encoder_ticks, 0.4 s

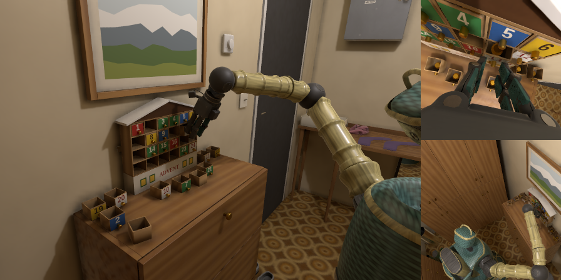R joints 143 46 66 105 -80 -86 70, 727 -237 191, 48 -15 -87, -29 -96 0, 29. Torso joints 386. Camera 368 634 468, 30 -90 -32, -94 -33 3
3675,2568,2796,3247,1132,1065,2845,29,386

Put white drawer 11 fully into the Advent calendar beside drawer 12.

3662,2558,2789,3214,1126,1076,2822,29,386
